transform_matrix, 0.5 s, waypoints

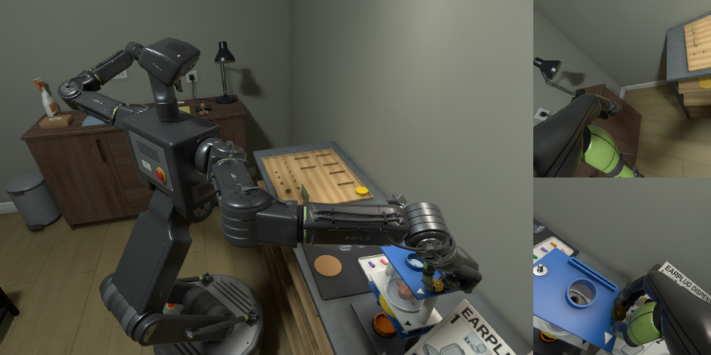R 117 -770 274, 0 3 -100, 80 -60 -2, 20, tips 15 30 124, 24 66 126, 6 64 126, -10 40 66, -21 39 59. L 311 482 386, 0 0 -100, -100 0 0, 96, tips 15 12 123, 21 -106 124, 4 -106 125, -13 -107 122, -28 -104 102. Base. Camera -416 -792 815, 61 57 -55, 67 -74 -3
right matrix: 0.597 0.803 0.001 0.117 0.802 -0.596 0.031 -0.770 0.025 -0.017 -1.000 0.274; gripper: 0.020; thumb: 0.015 0.030 0.124; index: 0.024 0.066 0.126; middle: 0.006 0.064 0.126; ring: -0.010 0.040 0.066; little: -0.021 0.039 0.059
left matrix: 0.000 -1.000 0.001 0.311 -1.000 0.000 0.001 0.482 -0.001 -0.001 -1.000 0.386; gripper: 0.096; thumb: 0.015 0.012 0.123; index: 0.021 -0.106 0.124; middle: 0.004 -0.106 0.125; ring: -0.013 -0.107 0.122; little: -0.028 -0.104 0.102
base: 0.000 0.000 0.000

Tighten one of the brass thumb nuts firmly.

right matrix: 0.996 0.094 0.005 0.119 0.094 -0.995 0.032 -0.769 0.008 -0.031 -0.999 0.274; gripper: 0.001; thumb: 0.018 0.058 0.113; index: 0.022 0.048 0.120; middle: 0.005 0.048 0.118; ring: -0.010 0.040 0.061; little: -0.021 0.039 0.056
left matrix: 0.000 -1.000 0.000 0.312 -1.000 0.000 -0.001 0.482 0.001 0.000 -1.000 0.386
